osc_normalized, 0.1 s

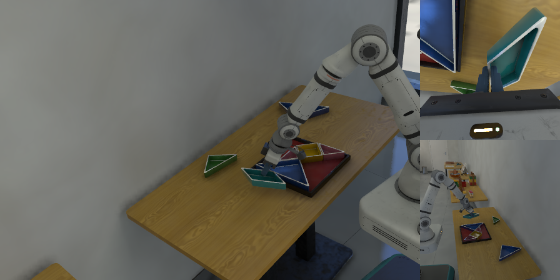R 480 321 102, 36 23 -90, -55 84 0, 4. Base. Camera -555 1165 1127, 72 -44 -54, -59 -80 -14

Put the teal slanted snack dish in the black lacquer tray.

[0.019, -0.019, 0.008, 0.002, 0.002, 0.050, 1.00, 0.000, 0.000, 0.000]
